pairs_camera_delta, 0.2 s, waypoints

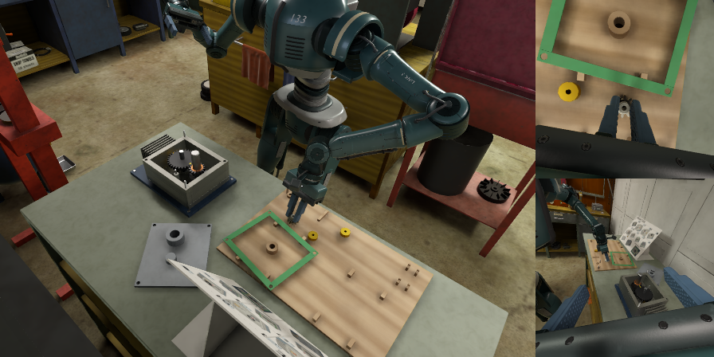R -236 -444 1122, 40 79 -45, -76 2 -65, 110. L 72 102 1010, -28 84 47, -69 -52 51, 17. Base. Camera 800, 3 -73 -69

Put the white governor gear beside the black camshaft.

L: position x=+0 y=+0 z=+0 grip=-4
